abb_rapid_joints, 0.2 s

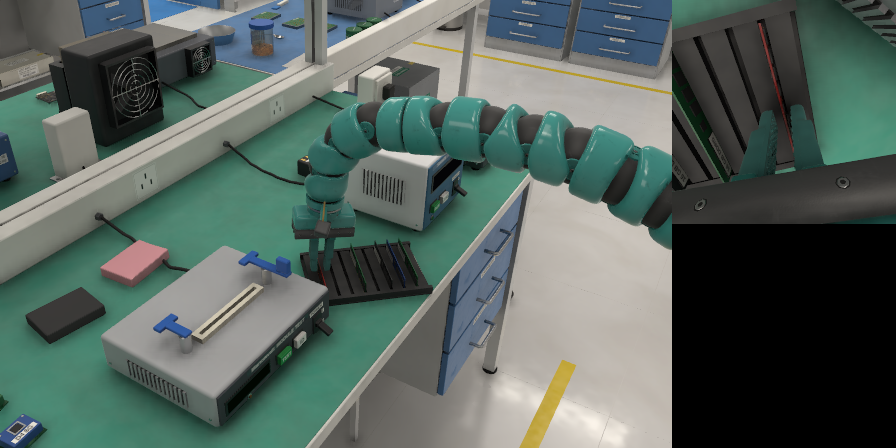R joints 56 35 -9 -6 7 -26 -128, 626 -648 36, 7 0 -100, 100 -2 7, 15. Torso joints 633. Camera 826 359 797, -19 -82 -55, -98 22 1
MoveAbsJ [56.2,35.0,-9.2,-5.9,7.0,-25.7,-128.2], vmax, fine, tool0;
g_MoveTo 14.5;
Set_torso [633.3];

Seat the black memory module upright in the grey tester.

MoveAbsJ [61.6,35.5,-12.8,-5.7,9.4,-26.3,-126.8], vmax, fine, tool0;
